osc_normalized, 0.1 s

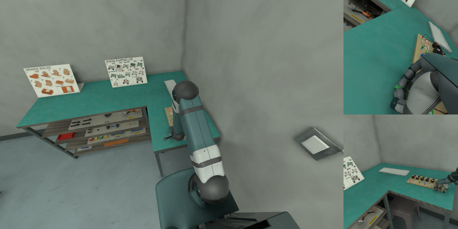R 496 43 -2, 4 13 -99, 99 -12 3, 0, tips 18 36 105, 19 54 107, 6 44 67. Base. Head -14 49. Camera 16 154 836, 64 -16 -75, -25 -97 0

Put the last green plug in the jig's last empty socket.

[-0.001, -0.021, 0.035, -0.037, -0.004, 0.035, 1.00, 0.000, 0.000, 0.000, 0.000, 0.000, 0.000, 0.000, 0.000, -0.008, 0.000, 0.000, 0.000, 0.000, 0.000]
